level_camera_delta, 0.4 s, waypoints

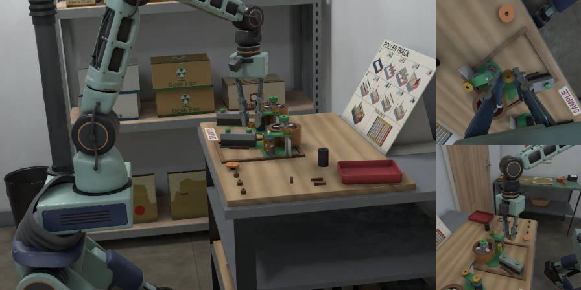R 69 490 1741, 0 100 0, -97 0 25, 23. Base. Camera 614, -2 31 95, 100 5 0

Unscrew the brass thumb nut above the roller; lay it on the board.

R485550505501585500492 B500500500
